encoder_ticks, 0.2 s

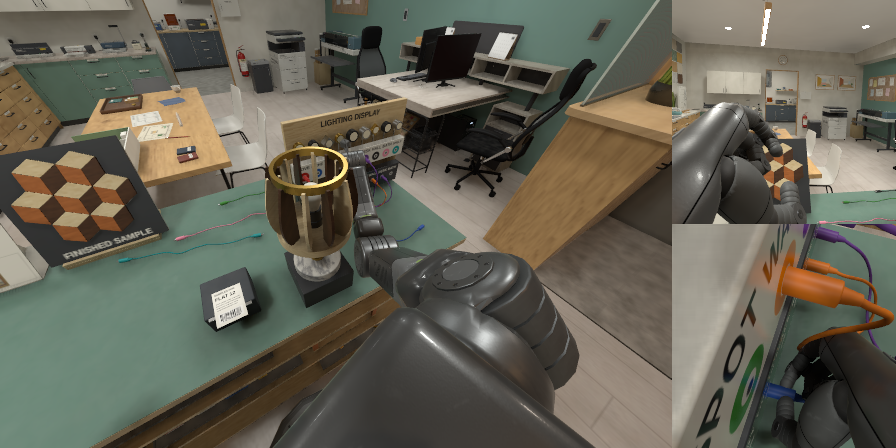R joints 39 22 28 66 -10 -85 85, 539 -576 57, 54 23 -81, -28 -86 -42, 0, tips 15 36 106, 19 56 109, 7 46 62, -10 43 56, -22 42 51. L joints 1 63 40 117 113 -53 15, 388 334 453, 38 -79 -49, -79 0 -62, 15, tips 18 -26 107, 17 -68 108, 7 -44 74, -10 -41 66, -21 -39 60. Torso joints 372. Base. Head -44 45. Camera 50 -57 607, 50 -49 -71, -70 -71 0
2493,2295,2368,2800,1939,1080,3012,0,15,36,106,19,56,109,7,46,62,-10,43,56,-22,42,51,2058,2767,2504,3376,3334,1445,2222,15,18,-26,107,17,-68,108,7,-44,74,-10,-41,66,-21,-39,60,372,0,0,2048,1543,2562

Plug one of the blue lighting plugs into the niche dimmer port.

2493,2295,2368,2802,1940,1079,3012,0,19,48,99,21,46,99,7,45,67,-10,42,60,-21,40,54,2014,2721,2583,3392,3338,1359,2218,15,18,-26,107,17,-68,108,7,-44,74,-10,-41,66,-21,-39,60,372,0,0,2048,1543,2562
